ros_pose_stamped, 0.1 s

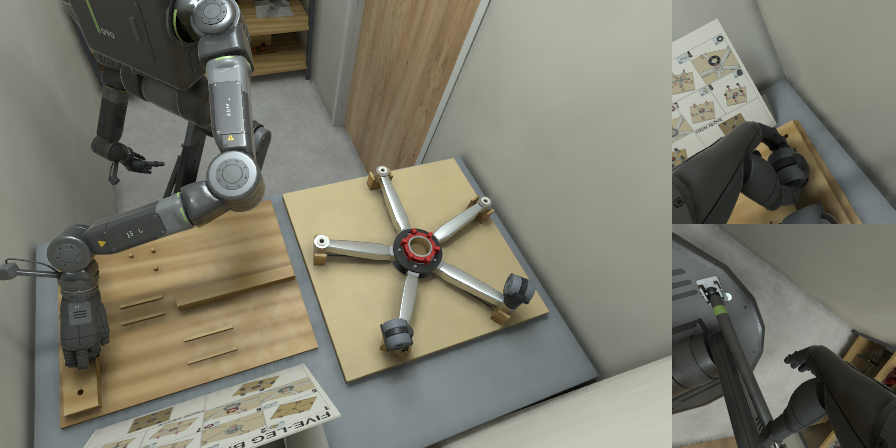R -42 -211 488, -65 53 -54, 3 -69 -72, 96, tips 15 -12 123, 21 106 124, 4 106 125, -12 107 122, -28 104 102. L 605 252 892, 17 -18 -97, -71 -70 1, 47, tips 15 -14 124, 24 -77 126, 7 -76 126, -10 -40 66, -22 -39 60. Base. Camera 647 733 1776, -52 -16 -84, -44 89 11
right_pose: {position: {x: -0.0416, y: -0.2106, z: 0.4883}, orientation: {x: -0.864, y: -0.151, z: 0.313, w: 0.364}}
right_gripper: {position: 0.0960}
right_thumb: {thumb_x: 0.0151, thumb_y: -0.0121, thumb_z: 0.1231}
right_index: {index_x: 0.0211, index_y: 0.1057, index_z: 0.1242}
right_middle: {middle_x: 0.0040, middle_y: 0.1064, middle_z: 0.1253}
right_ring: {ring_x: -0.0125, ring_y: 0.1067, ring_z: 0.1216}
right_little: {little_x: -0.0280, little_y: 0.1044, little_z: 0.1022}
left_pose: {position: {x: 0.6047, y: 0.2517, z: 0.8922}, orientation: {x: 0.915, y: -0.383, z: 0.113, w: 0.050}}
left_gripper: {position: 0.0474}
left_thumb: {thumb_x: 0.0151, thumb_y: -0.0142, thumb_z: 0.1243}
left_index: {index_x: 0.0239, index_y: -0.0770, index_z: 0.1256}
left_middle: {middle_x: 0.0065, middle_y: -0.0762, middle_z: 0.1257}
left_ring: {ring_x: -0.0098, ring_y: -0.0404, ring_z: 0.0660}
left_little: {little_x: -0.0216, little_y: -0.0393, little_z: 0.0596}
base: {forward: 0.0000, left: 0.0000, turn_left: 0.000}

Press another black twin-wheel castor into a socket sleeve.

right_pose: {position: {x: -0.0417, y: -0.2106, z: 0.4883}, orientation: {x: -0.864, y: -0.151, z: 0.313, w: 0.363}}
right_thumb: {thumb_x: 0.0149, thumb_y: -0.0120, thumb_z: 0.1231}
right_index: {index_x: 0.0211, index_y: 0.1056, index_z: 0.1243}
right_middle: {middle_x: 0.0039, middle_y: 0.1063, middle_z: 0.1253}
right_ring: {ring_x: -0.0126, ring_y: 0.1067, ring_z: 0.1216}
right_little: {little_x: -0.0282, little_y: 0.1043, little_z: 0.1022}
left_pose: {position: {x: 0.6047, y: 0.2516, z: 0.8922}, orientation: {x: 0.915, y: -0.383, z: 0.113, w: 0.051}}
left_gripper: {position: 0.0294}
left_thumb: {thumb_x: 0.0181, thumb_y: -0.0482, thumb_z: 0.1153}
left_index: {index_x: 0.0219, index_y: -0.0610, index_z: 0.1226}
left_middle: {middle_x: 0.0055, middle_y: -0.0622, middle_z: 0.1207}
left_ring: {ring_x: -0.0098, ring_y: -0.0404, ring_z: 0.0630}
left_little: {little_x: -0.0206, little_y: -0.0393, little_z: 0.0576}
